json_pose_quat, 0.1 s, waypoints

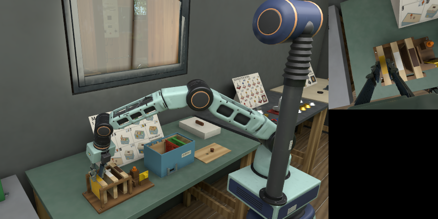R 436 581 129, 34 5 -94, 15 -99 1, 21. Base. Camera -487 840 760, 79 -51 -34, -53 -85 1
{"arm": {"position": [0.436, 0.581, 0.129], "rotation": [0.011, -0.981, -0.076, -0.176], "gripper": 0.021}, "base": [0.000, 0.000, 0.000]}

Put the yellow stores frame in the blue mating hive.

{"arm": {"position": [0.436, 0.581, 0.139], "rotation": [0.010, -0.982, -0.072, -0.176], "gripper": 0.011}}
